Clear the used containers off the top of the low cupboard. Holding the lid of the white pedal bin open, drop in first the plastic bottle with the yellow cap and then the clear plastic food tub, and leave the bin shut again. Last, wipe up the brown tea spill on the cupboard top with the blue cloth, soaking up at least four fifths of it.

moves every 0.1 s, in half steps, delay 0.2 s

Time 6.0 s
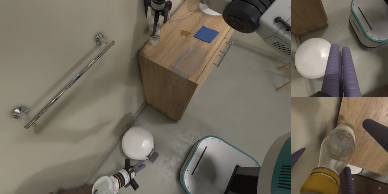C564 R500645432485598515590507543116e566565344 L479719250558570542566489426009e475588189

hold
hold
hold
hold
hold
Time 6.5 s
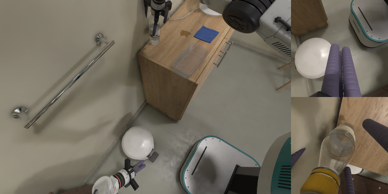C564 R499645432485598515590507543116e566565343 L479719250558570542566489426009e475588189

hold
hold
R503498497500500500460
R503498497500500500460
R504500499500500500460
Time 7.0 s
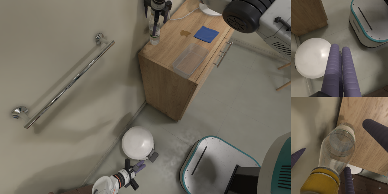C564 R499645432485598515590507543116e566565343 L479719250558570542566489426009e475588189

R504500499500500500460
R504498499500500500479
hold
R503498497500500500460
R503498497500500500460
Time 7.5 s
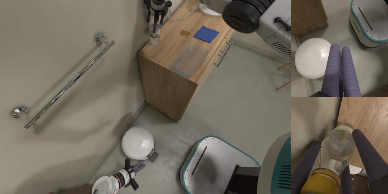C564 R500645432486598515590506543070e566565344 L479719250558570542566489426009e475588189

R503498497500500500490
R504498499499500501490
R504498499499500501490
R503498497500500500490
R503490497
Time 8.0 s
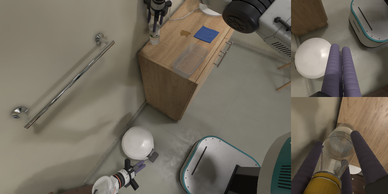C564 R500645432486598515590507543063e566565344 L479719250558570542566489426009e475588189

R504476496e500504497
R504458490
R505446480501498501500
R505448466501494504500
R508470452500488506500
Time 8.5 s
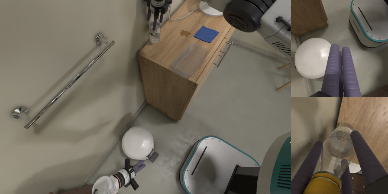C564 R499640431486598515590507543063e566563342 L479719250558570542566489426009e475588189

R507490443500482506500
R507496440503480506500
R510498429502478507500e496456443
R511498416502476507500
R512500409503474508500e519444454
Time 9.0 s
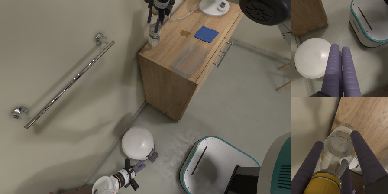C564 R501635417478596514582511556063e565547329 L479719250558570542566489426009e475588189

R514502402502472510500e538434470
R512502398500470511500e548434482 L503498500500500500500
R512500398502468510500e548444485
R512502395502468510500e544454484 L501498501
R512502395500470511500e542460488
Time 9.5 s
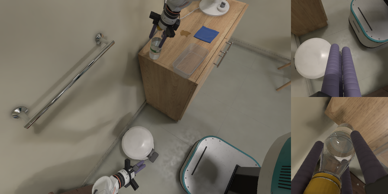C564 R503636390465593510563516576063e573528315 L479719250558570542566489426009e475588189

R514500396500470511500e542464494
R514502396502468510500
R512506398502468510500
R508512399500468511500
R504522401497468509500
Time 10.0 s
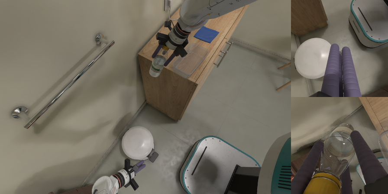C564 R506638361455589500536518592063e587515310 L479719250558570542566489426009e475588190

R500532402493470504500e504510537
R493546410489472500500e478524532
R488558414486476495500
R487564421484476493500
R484566427484476493500
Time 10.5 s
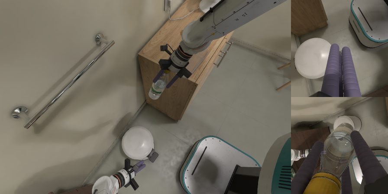C564 R505647334453587483508524597063e592515318 L479719250558570542566489426009e475588190

R486558439487482493500
R491544452490486496500
R495524470493492499500
hold
hold
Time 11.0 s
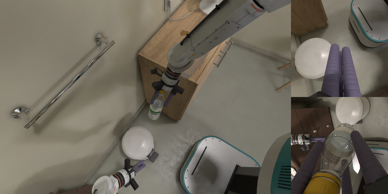C564 R500664317464586465493535593063e579527323 L479719250558570542566489426009e475588190

hold
hold
hold
R501496501
hold
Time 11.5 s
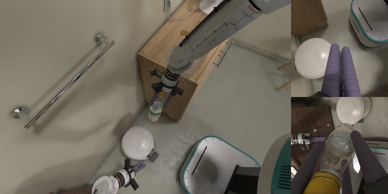C564 R500664317464586464493536593063e578528324 L479719250558570542566489426009e475588190

hold
hold
hold
hold
hold
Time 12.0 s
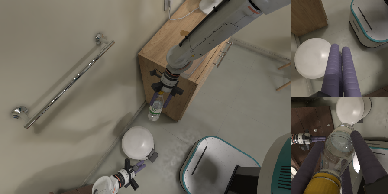C564 R500664317464586464493536593063e578528324 L479719250558570542566489426009e475588190

hold
hold
hold
R504498501e493506493 L503500500
R504504501e493512493 L503506500
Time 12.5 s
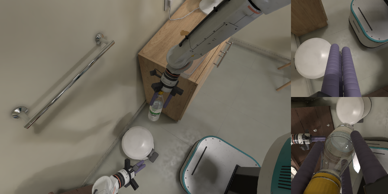C564 R500664317464586464493536593063e578528324 L479719250558570542566489426009e475588190

R503514500e496522499 L503514500e499522501
R501522499e496530501 L503522500e499530501
R503530500e496538501 L503530500e500538503
R503536500e497544503 L501538501e500546503
R503544500e496550504 L501544501e500552506
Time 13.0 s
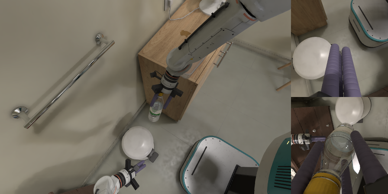C564 R500668317464586464493536593063e577532323 L479724250558570542566489426009e475592189

R501548501e493554507 L501550499e500556506
R501546501e494552506 L501548499e500554506
R503542500e496548504 L503542500e500550503
R503538500e497544503 L501538501e500546503
R503534500e497542500 L503534500e500542503
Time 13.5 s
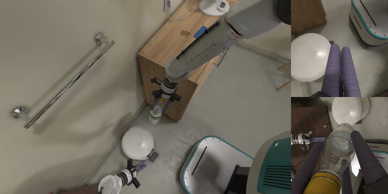C564 R500682317464586464493536593063e577544324 L479737250558570542566489426009e475605190

R503534500e497542500 L503536500e499542504
R503534500e499542501 L503536500e499544504
R503538500e497544503 L503538500e500546503
R503536500e497544503 L500536500e500544503
R503534500e497542500 L500536500e500542503
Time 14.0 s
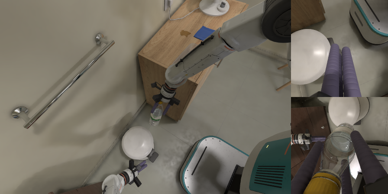C564 R500693317464586464493536593063e577556324 L479748250558570542566489426009e475616190

R501536501e496544501 L501538501e500544506
R501536501e497544503 L503538500e499544504
R503534500e499542501 L501536499e500542503
R503536500e499542501 L501536499e500544503
R503536500e497544500 L503536500e500544503
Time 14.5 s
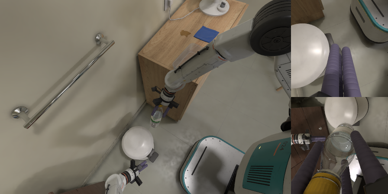C564 R500704317464586464493536593063e577567324 L479760250558570542566489426009e475627190

R503536500e499544501 L501538501e500546503
R503536500e497544503 L501538501e500546503
R503538500e496544504 L503538500e500546503
R501534501e496542501 L501534499e500542503
R501532501e497540500 L500532500e500540503
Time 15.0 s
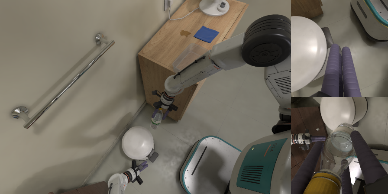C564 R500715317464586464493536593063e577578324 L479771250558570542566489426009e475638190

R503534500e499542501 L501536501e500542503
R503536500e499544501 L501538501e500544503
R501538499e497546503 L501540499e500546503
R500538500e497544503 L501538499e500546503
R501536501e496544501 L503536500e500544503
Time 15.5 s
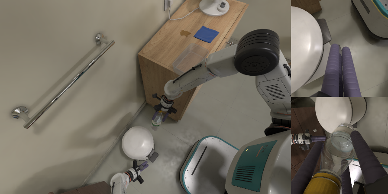C564 R500726317464586464493536593063e577589324 L479782250558570542566489426009e475649190

R503530500e499538499 L501530501e500538503
R503522500e501534496 L500524500e500532500
R503514500e501526496 L500516500e500524500
R503506500e499516501 L501508499
Re496508504
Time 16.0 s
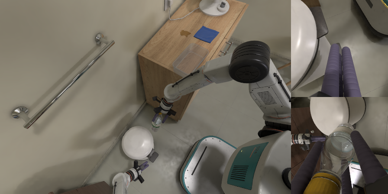C564 R500736317464586464493536593063e577599323 L479791250558570542566489426009e475659190

hold
L501498501
hold
hold
hold
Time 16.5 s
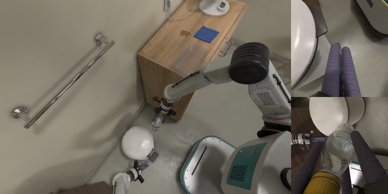C564 R500736317464586464493536593063e577600323 L479791250558570542566489426009e475660189

hold
hold
hold
hold
hold
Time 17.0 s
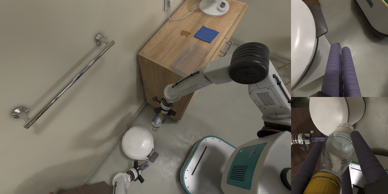C564 R500736317464586464493536593063e577600323 L479791250558570542566489426009e475660189

hold
L507506513501500499500
L515514525501500496500
L519518532
L519516535
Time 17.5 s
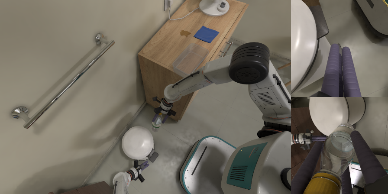C564 R500736317464586464493536593063e577600323 L480793252559569542566489426009e475661190

L516508532
L515496525
L510476515
L503458506
L501450501501500499500
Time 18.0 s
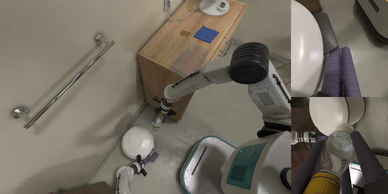C564 R500736317464586464493536593063e577600323 L485795260560568542566488426009e475665196

L501448501
L497436506
L490422510
L476420513500502500500
L462426513
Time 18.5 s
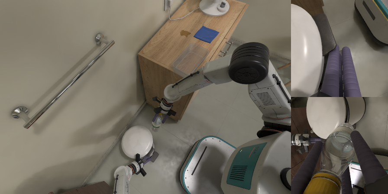C564 R500736317464586464493536593063e577600323 L484780261560568543566488426009e476654193

L446438512
L434448508500498500500
L425456509
L422458509499496501500
L422462509499496501500
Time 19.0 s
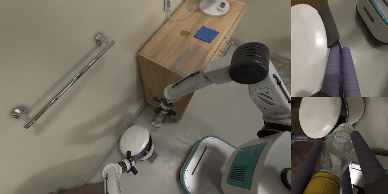C564 R500736317464586464493536593063e577600323 L470763263560568543566488426009e477644193

L420466511499494504500
L421474516499496504500
L418484521499494504500
L420498526497492506500
L426508528497492506500
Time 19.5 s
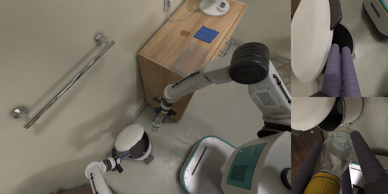C564 R500736317464586464493535593063e577600323 L449754267558569543568489427009e477646197

L441512527499494504500
L457514522500494506500
L478508515499496504500
hold
hold
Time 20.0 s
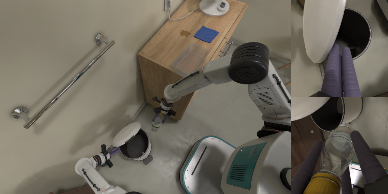C564 R500736317464586464493536593063e577600323 L432757273552572546573490432009e477662207

hold
hold
hold
L504496499
hold
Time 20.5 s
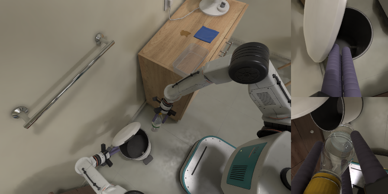C564 R500736317464586464493536593063e577600323 L431757274552572546573490432009e477663208

L504496499
hold
hold
hold
hold
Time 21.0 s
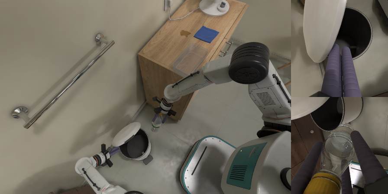C564 R500736317464586464493536593063e577600323 L432757273552572545573490432009e477662208

hold
hold
hold
hold
hold
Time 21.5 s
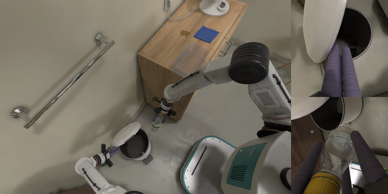C564 R500736317464586464493536593063e577600323 L432757273552572545573490432009e477662208

hold
hold
hold
hold
hold
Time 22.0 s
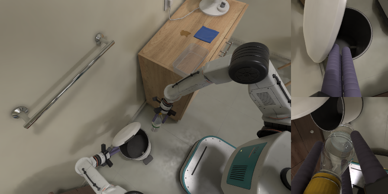C564 R500736317464586464493536593063e577600323 L432757273552572545573490432009e477662208

hold
hold
hold
hold
hold
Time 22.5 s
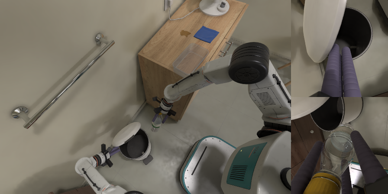C564 R500736317464586464493536593063e577600323 L432757273552572545573490432009e477662208

hold
hold
hold
hold
hold
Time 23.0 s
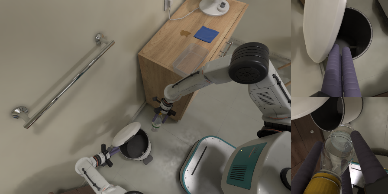C564 R500736317464586464493536593063e577600323 L432757273552572545573490432009e477662208

hold
hold
hold
hold
hold
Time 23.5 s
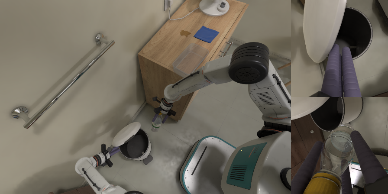C564 R500736317464586464493536593063e577600323 L432757273552572545573490432009e477662208

hold
hold
hold
hold
hold
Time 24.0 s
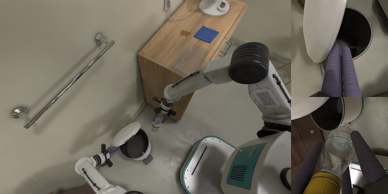C564 R500736317464586464493536593063e577600323 L432757273552572545573490432009e477662208

hold
hold
hold
hold
hold
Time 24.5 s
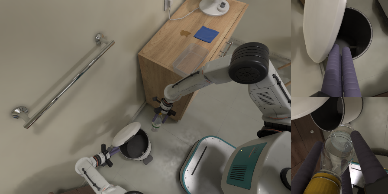C564 R500736317464586464493536593063e577600323 L432757273552572545573490432009e477662208

L501494501
L500492503500498500500
L500490506
L499488507501496501500
L497488506501496501500
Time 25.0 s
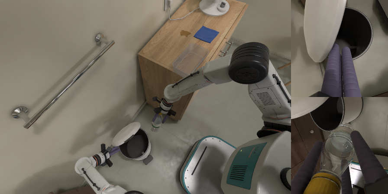C564 R500736317464586464493536593063e577600323 L431756274552572546573490433009e477662208

L497488506500496500500
L497490506
L499492504500498500500
L501494501
hold
